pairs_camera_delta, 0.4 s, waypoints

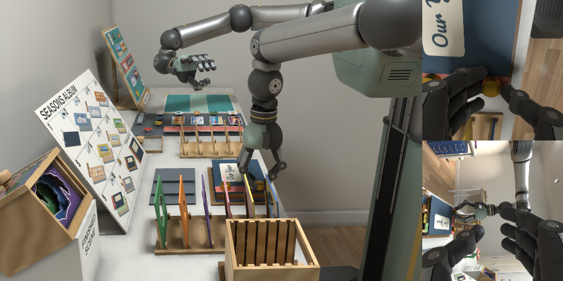R -16 -201 1226, 62 29 -73, 2 -94 -35, 20, tips 0 -20 145, 23 18 146, 0 18 147, -23 18 147. L 116 93 962, -1 94 35, 100 0 3, 22, tips 0 19 144, 23 -16 146, 0 -21 146, -23 -17 146. Base. Camera 471, 1 -94 -35

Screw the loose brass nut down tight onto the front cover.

R: position x=+0 y=+0 z=+0 rotation rx=+0.2 ry=-0.5 rz=+0.3 grip=+1 thumb thumb_x=+0 thumb_y=+0 thumb_z=+0 index index_x=+0 index_y=+1 index_z=+0 middle middle_x=+0 middle_y=+0 middle_z=+0 ring ring_x=+0 ring_y=-1 ring_z=+0 | L: position x=+0 y=+1 z=-2 rotation rx=-0.4 ry=+46.3 rz=+17.3 grip=-17 thumb thumb_x=+0 thumb_y=-8 thumb_z=-2 index index_x=+0 index_y=+4 index_z=-1 middle middle_x=+0 middle_y=+8 middle_z=-2 ring ring_x=+0 ring_y=+4 ring_z=-1 | base forward=+0 left=+0 turn_left=+0.0
